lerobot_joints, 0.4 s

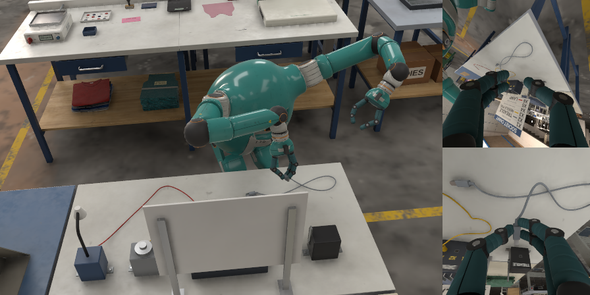R joints 134 71 -83 133 91 -85 10, 436 -130 111, 31 -4 -95, 14 99 1, 4, tips 0 -11 145, 12 10 147, -12 11 146. L joints 150 103 -106 113 -34 67 59, 440 202 220, 2 -70 -72, 89 34 -31, 24, tips 0 21 145, 12 -20 146, -12 -20 146. Torso joints 347. Base. Camera 1350 -842 1207, -69 34 -64, 48 88 -5
{"right_j1.pos": 133.5, "right_j2.pos": 70.6, "right_j3.pos": -83.3, "right_j4.pos": 133.3, "right_j5.pos": 91.2, "right_j6.pos": -84.7, "right_j7.pos": 10.4, "right_grip.pos": 3, "right_thumb_x.pos": 0.0, "right_thumb_y.pos": -10.9, "right_thumb_z.pos": 144.8, "right_index_x.pos": 11.5, "right_index_y.pos": 10.1, "right_index_z.pos": 146.5, "right_middle_x.pos": -11.5, "right_middle_y.pos": 10.8, "right_middle_z.pos": 146.3, "left_j1.pos": 149.7, "left_j2.pos": 103.4, "left_j3.pos": -105.6, "left_j4.pos": 113.2, "left_j5.pos": -34.1, "left_j6.pos": 67.1, "left_j7.pos": 59.4, "left_grip.pos": 19, "left_thumb_x.pos": 0.0, "left_thumb_y.pos": 21.3, "left_thumb_z.pos": 145.5, "left_index_x.pos": 11.5, "left_index_y.pos": -19.6, "left_index_z.pos": 146.4, "left_middle_x.pos": -11.5, "left_middle_y.pos": -19.6, "left_middle_z.pos": 146.4, "t1.pos": 346.8, "forward.pos": 0.0, "left.pos": 0.0, "turn_left.pos": 0.0}

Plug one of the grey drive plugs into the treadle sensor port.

{"right_j1.pos": 131.5, "right_j2.pos": 72.9, "right_j3.pos": -80.0, "right_j4.pos": 137.3, "right_j5.pos": 85.1, "right_j6.pos": -73.6, "right_j7.pos": -17.8, "right_grip.pos": 0, "right_thumb_x.pos": 0.0, "right_thumb_y.pos": 17.0, "right_thumb_z.pos": 128.9, "right_index_x.pos": 11.5, "right_index_y.pos": -12.9, "right_index_z.pos": 135.0, "right_middle_x.pos": -11.5, "right_middle_y.pos": -11.6, "right_middle_z.pos": 134.8, "left_j1.pos": 148.4, "left_j2.pos": 101.2, "left_j3.pos": -104.5, "left_j4.pos": 120.2, "left_j5.pos": -35.0, "left_j6.pos": 57.9, "left_j7.pos": 63.2, "left_grip.pos": 19, "left_thumb_x.pos": 0.0, "left_thumb_y.pos": 20.8, "left_thumb_z.pos": 145.1, "left_index_x.pos": 11.5, "left_index_y.pos": -19.3, "left_index_z.pos": 146.9, "left_middle_x.pos": -11.5, "left_middle_y.pos": -19.3, "left_middle_z.pos": 146.9, "t1.pos": 347.1, "forward.pos": -0.1, "left.pos": -0.1, "turn_left.pos": 0.0}
